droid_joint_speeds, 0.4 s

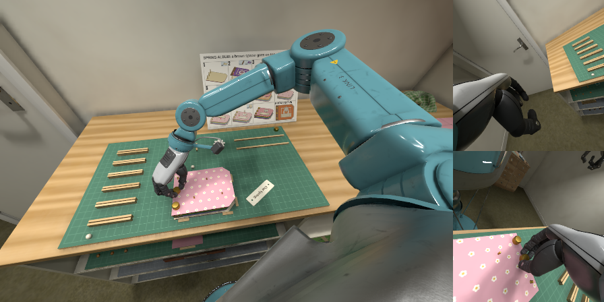R joints 112 38 -116 109 119 -40 -45, 435 -75 58, 0 -1 -100, -12 99 -1, 11, tips 15 34 124, 24 59 126, 6 61 125. L joints 69 111 -24 125 105 -78 26, 362 417 307, 0 0 -100, -100 0 0, 13, tips 17 -27 107, 17 -67 108, 6 -44 74. Torso joints 236. Base. Head -37 47. Camera 161 -48 470, 54 -41 -73, -60 -80 0

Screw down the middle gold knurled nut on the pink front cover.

[0.55, -0.17, -0.68, 0.35, -0.74, 0.76, 1.54, 1.00, 0.000, 0.000, 0.000, 0.000, 0.000, 0.000, 0.000, 0.000, 0.000, 0.00, 0.00, 0.01, 0.00, 0.00, -0.01, 0.00, 0.86, 0.000, 0.000, 0.000, 0.000, 0.000, 0.000, 0.000, 0.000, 0.000, -0.003, 0.000, 0.000, 0.000, 0.00, 0.00]
